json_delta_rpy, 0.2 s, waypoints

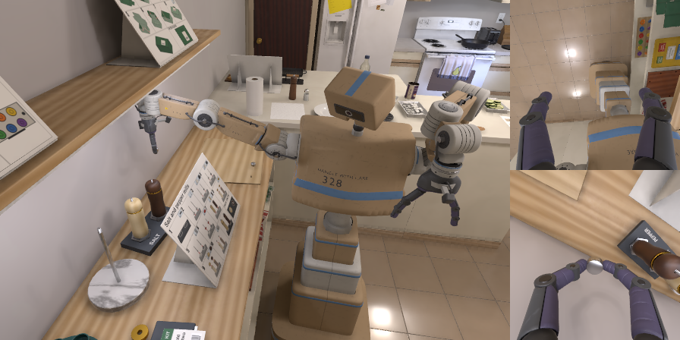R 50 -803 245, -2 0 -100, 86 51 -1, 19, tips 0 -18 145, 0 17 146. L 378 157 342, 0 0 -100, 0 -100 0, 126, tips 0 75 146, 0 -74 147. Base. Camera 1065 -162 902, -81 -17 -56, -21 98 1

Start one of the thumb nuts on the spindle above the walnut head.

{"right": {"position": {"x": 57.4, "y": 11.8, "z": -0.5}, "rotation": {"roll": 0.0, "pitch": -1.0, "yaw": -4.5}, "grip": 0.04, "thumb": {"thumb_x": 0.0, "thumb_y": 10.6, "thumb_z": -3.9}, "index": {"index_x": 0.0, "index_y": -14.6, "index_z": -5.3}}, "left": {"position": {"x": -0.2, "y": 0.1, "z": -0.1}, "rotation": {"roll": 0.0, "pitch": 0.1, "yaw": 0.0}}}
